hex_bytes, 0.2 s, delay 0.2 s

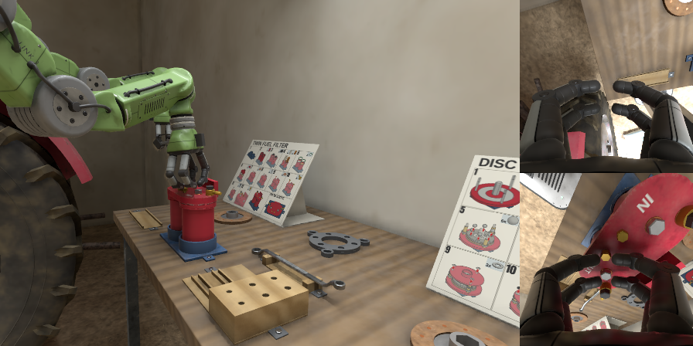R -170 151 765, 13 99 -5, 32 0 95, 14, tips 18 -15 131, 18 15 130, -18 14 130, -18 -14 131. L -367 77 1182, 0 100 -1, 33 0 -94, 15, tips 19 15 131, 18 -16 131, -18 -15 131, -18 16 131. Base. Camera 1109, 0 14 99, 100 -2 0

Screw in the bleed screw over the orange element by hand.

8128607FC741800273E46800800800800800800800800800800800800800800800800800800E14800800800800800800800800800800800800800800800
